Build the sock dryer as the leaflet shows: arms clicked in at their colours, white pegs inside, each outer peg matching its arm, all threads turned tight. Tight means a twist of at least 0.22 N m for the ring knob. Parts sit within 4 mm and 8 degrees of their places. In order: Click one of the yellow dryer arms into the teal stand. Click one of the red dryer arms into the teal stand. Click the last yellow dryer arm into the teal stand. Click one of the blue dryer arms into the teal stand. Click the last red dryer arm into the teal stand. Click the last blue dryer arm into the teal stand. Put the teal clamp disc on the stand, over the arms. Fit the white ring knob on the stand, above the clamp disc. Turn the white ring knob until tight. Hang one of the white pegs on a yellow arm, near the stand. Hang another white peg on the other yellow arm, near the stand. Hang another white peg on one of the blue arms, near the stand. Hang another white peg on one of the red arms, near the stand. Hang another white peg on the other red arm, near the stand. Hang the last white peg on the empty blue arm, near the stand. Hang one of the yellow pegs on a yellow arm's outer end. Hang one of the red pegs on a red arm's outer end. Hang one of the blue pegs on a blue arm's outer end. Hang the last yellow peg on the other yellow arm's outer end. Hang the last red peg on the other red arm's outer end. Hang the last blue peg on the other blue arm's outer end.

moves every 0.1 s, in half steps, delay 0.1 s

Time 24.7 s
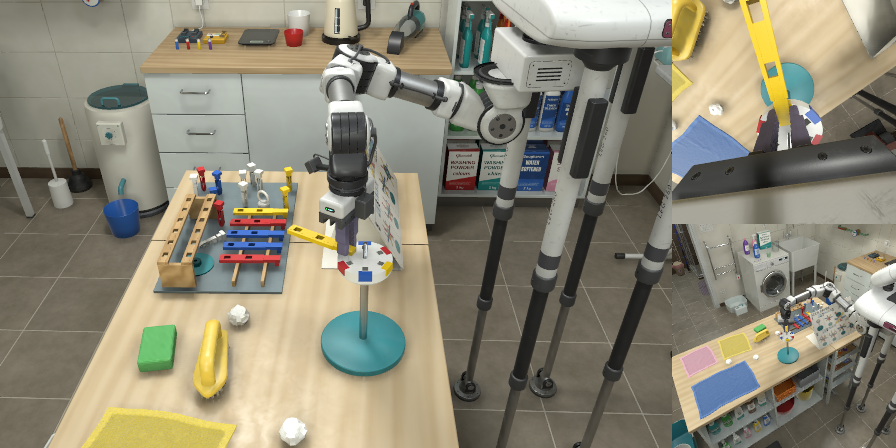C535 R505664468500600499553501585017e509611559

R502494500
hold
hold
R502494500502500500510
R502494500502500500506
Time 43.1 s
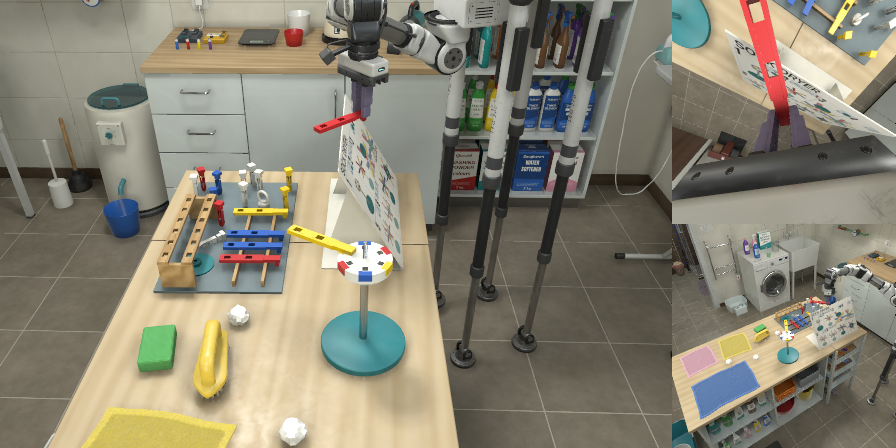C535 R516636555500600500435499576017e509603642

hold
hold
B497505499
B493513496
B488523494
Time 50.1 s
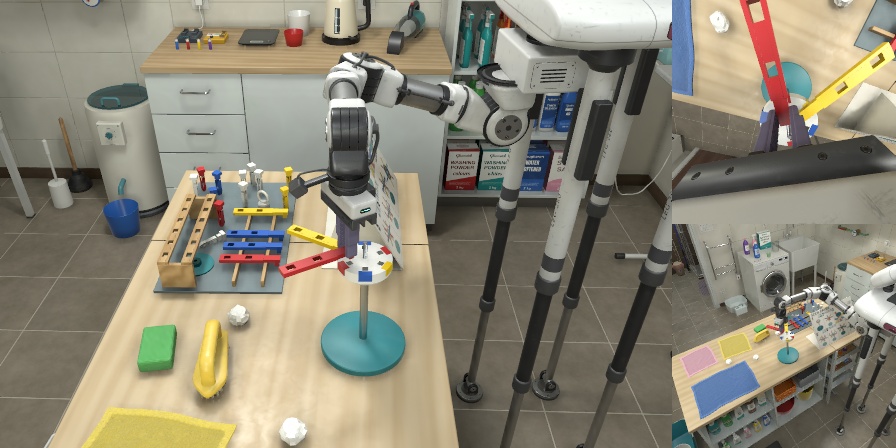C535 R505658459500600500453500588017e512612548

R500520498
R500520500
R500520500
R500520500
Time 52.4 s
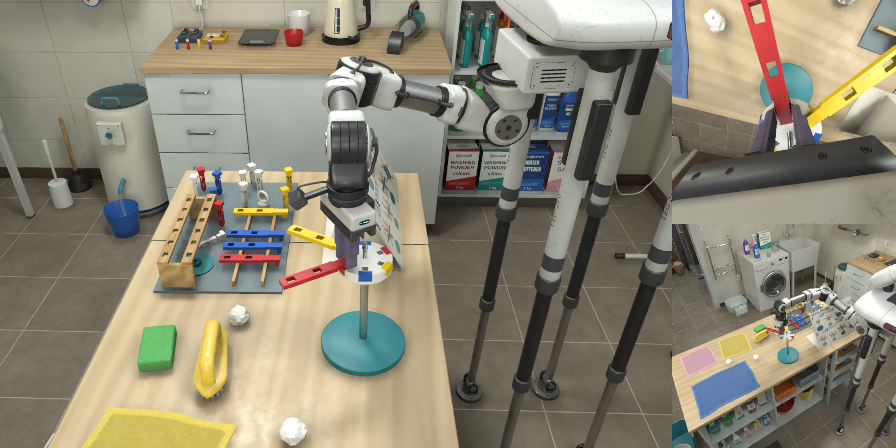C535 R505663459499600500453500588023e511614548

R500472500
R502454502
R502442500
R500440500
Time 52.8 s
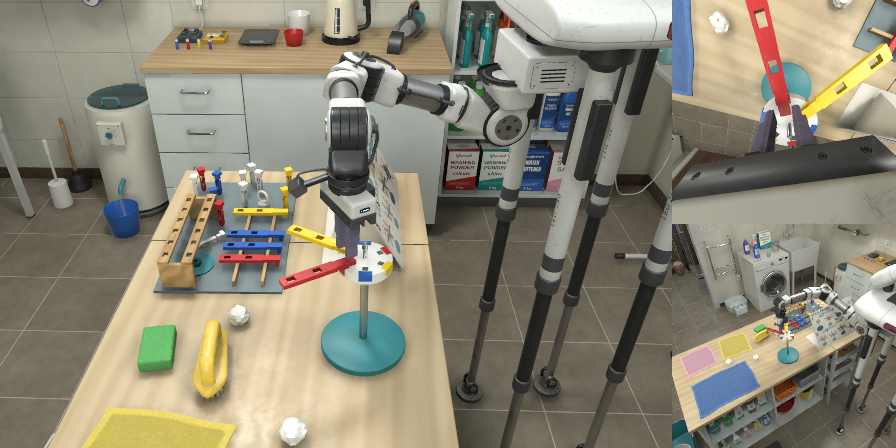C535 R505656459500600500453500588023e512612548

R500450500
R502466500
R500482500
hold
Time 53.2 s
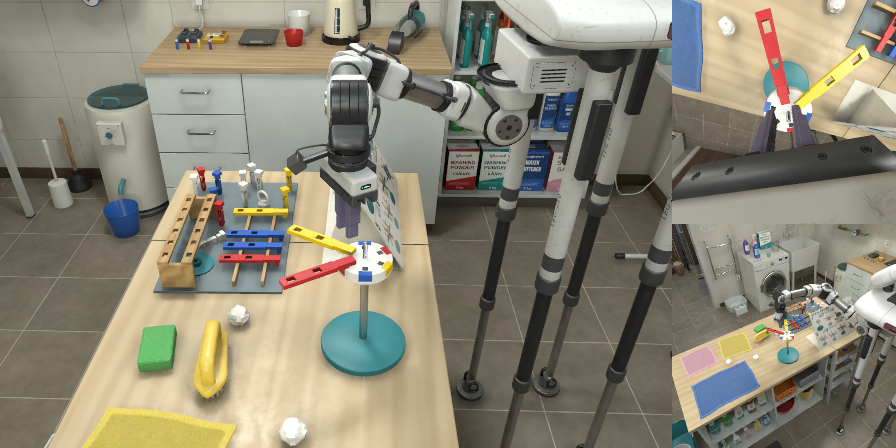C535 R505647459500600500453500588023e514607547

hold
R500500500
hold
B498497500
B495490500
B489481500
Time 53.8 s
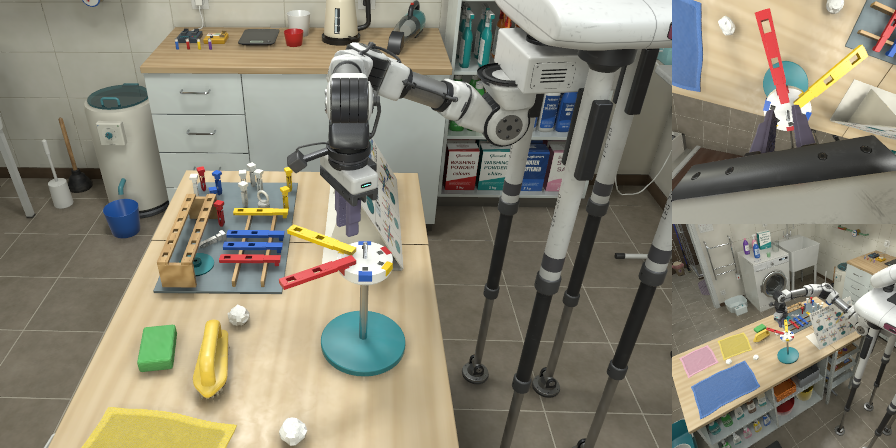C535 R506646459500600500453499588023e515607547

B485473500
B482468499
B481467499
B483470499
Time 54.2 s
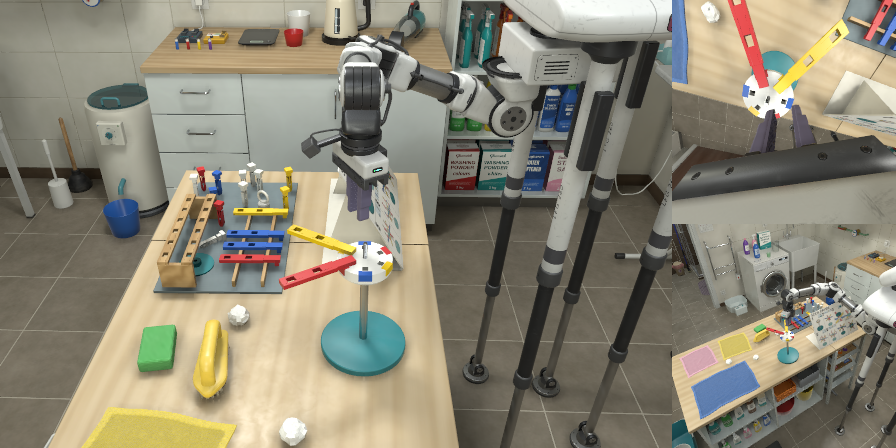C535 R511646472499600500453499588023e520607558

B487477500
B492486500
R498504496500500498500 B497494500
B500497500
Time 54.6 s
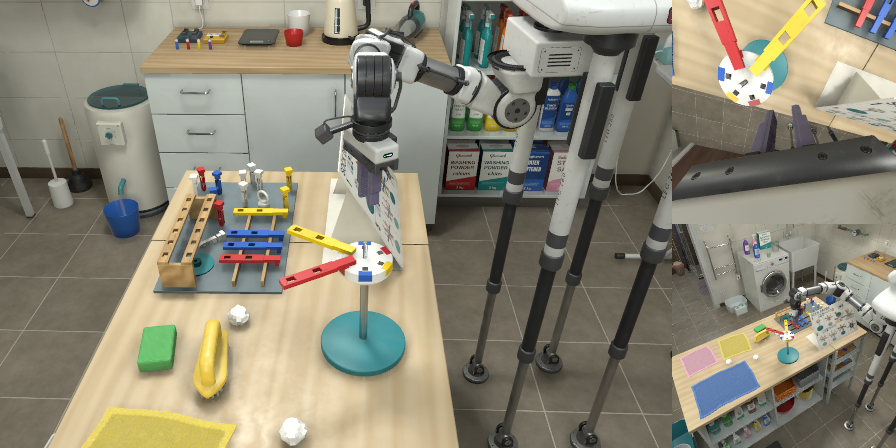C535 R516646482499600500453500588023e525607569

B501494500
B500488500
B500482500
B500478500
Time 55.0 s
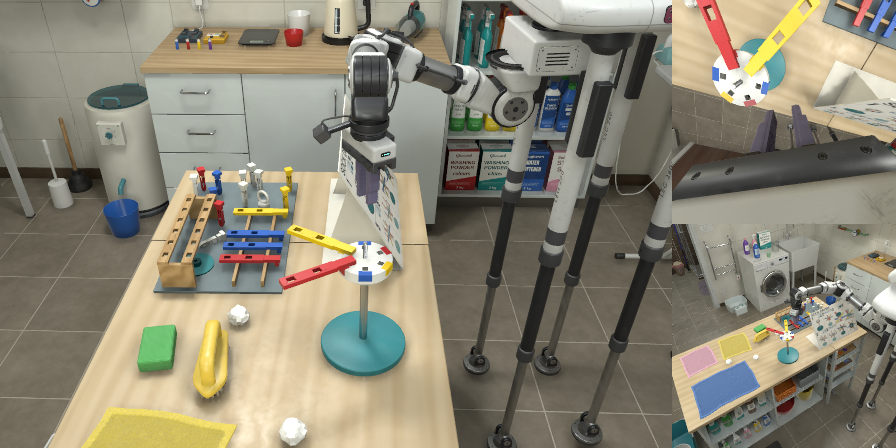C535 R515646485500600500453500588023e525607572

B500474500
B499470500
B499466500
B500464499
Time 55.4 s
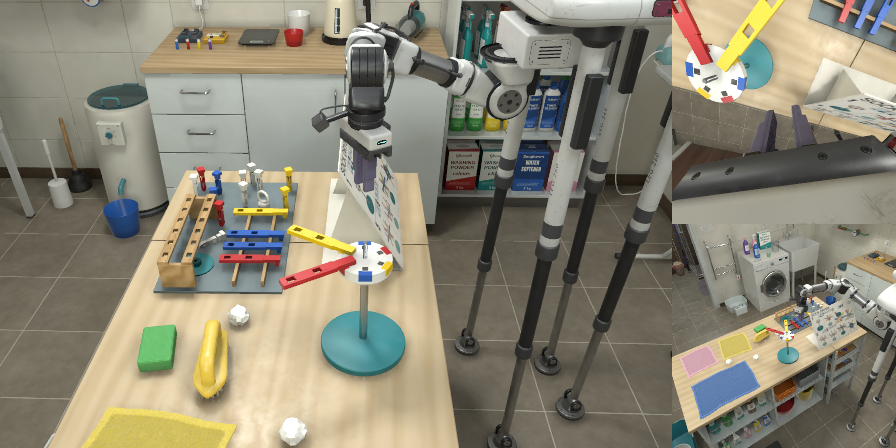C535 R514646497500600500453500588023e524607583

B500462499
B500460500
B500458500
B500457500
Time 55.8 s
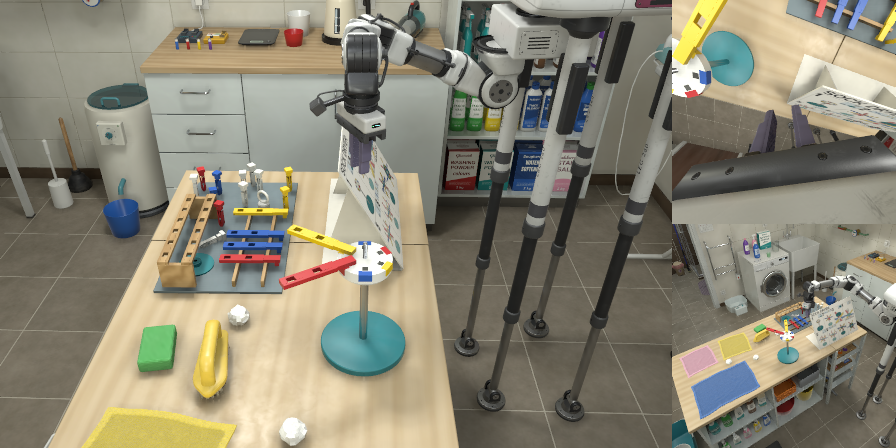C535 R513646514500600500453500588023e523607600

B500457500
B500457500
B500457499
B500459499
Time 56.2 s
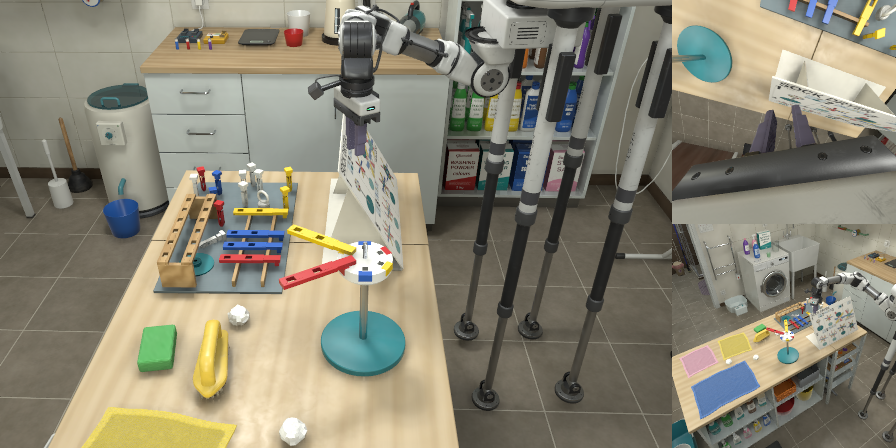C535 R511646533500600500453500588023e521607618

B500461500
B500463500
B499466500
B499469500
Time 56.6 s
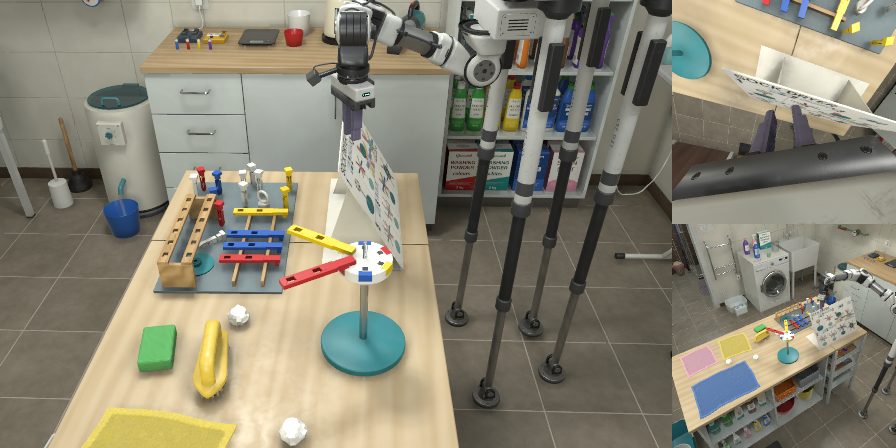C535 R510646550500600500453500588023e520607636

B500473500
B500477500
B500481500
B500485500
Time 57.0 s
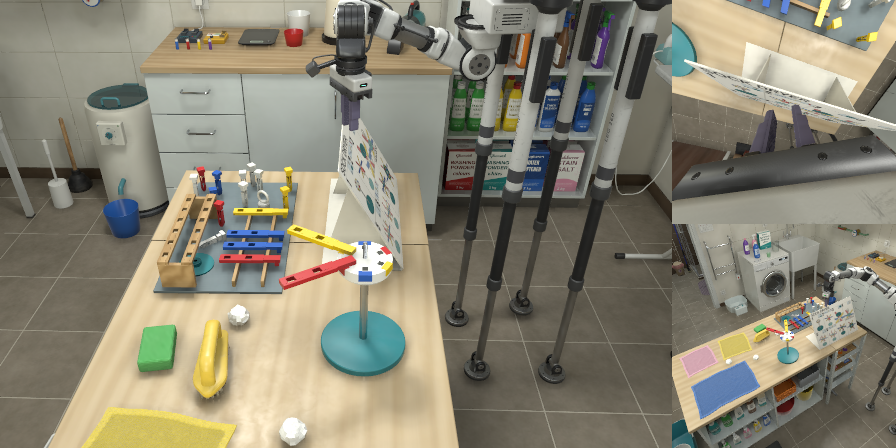C535 R509646561500600500453500588023e519607648

B500490500
hold
B503496500
B508490499
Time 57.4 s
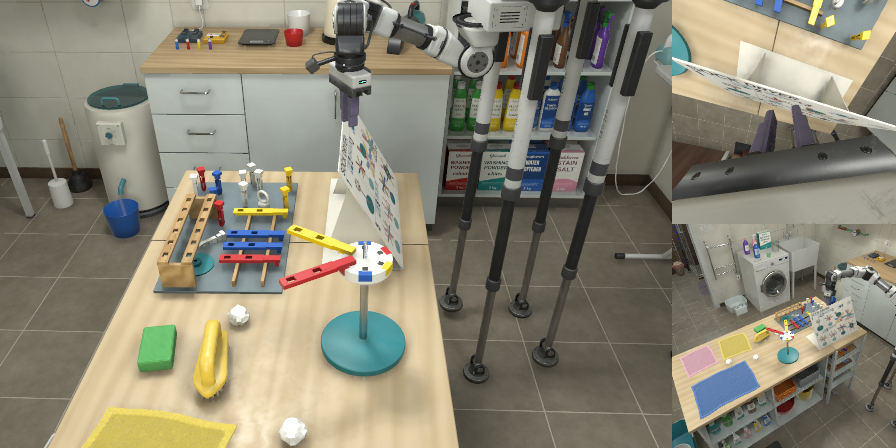C535 R509646565500600500453500588023e519607653

B516481499
B522472499
B526467500
B527466500
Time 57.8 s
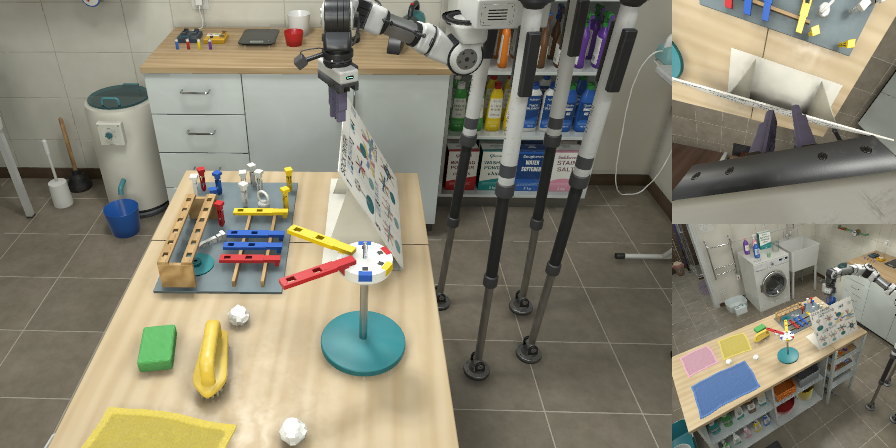C535 R501646574500600500453500589023e512607660

B526469499
B522474499
B515482500
B506492500
